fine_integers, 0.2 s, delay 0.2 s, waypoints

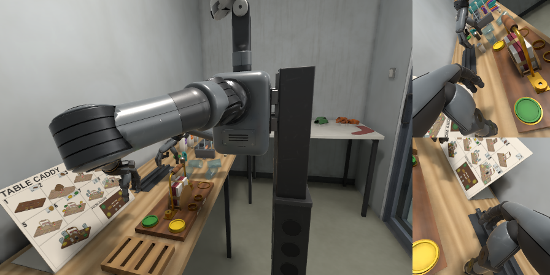R 480 -203 120, -4 1 -100, 79 62 -2, 76, tips 16 0 124, 28 92 125, 6 93 125, -13 40 66. L 459 140 151, -2 -1 -100, -24 97 0, 72, tips 17 -2 123, 28 -90 125, 6 -91 124, -13 -40 66. Base. Camera -45 722 545, 30 -91 -27, -95 -29 -6
47993,-20260,11984,-13550,-27876,81,7563,1628,40,12363,2770,9217,12518,560,9290,12473,-1312,4031,6621,45925,13997,15091,3801,-31008,60,7205,1659,-219,12347,2754,-9035,12495,560,-9114,12446,-1310,-4016,6644,0,0,0

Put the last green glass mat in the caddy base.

52431,-26903,13277,-17335,-25223,726,7576,1638,41,12367,2753,9239,12516,560,9310,12474,-1336,4069,6594,45805,13980,15155,3815,-31082,85,7258,1674,-167,12344,2770,-8954,12494,560,-9152,12503,-1330,-4015,6655,-61,0,1
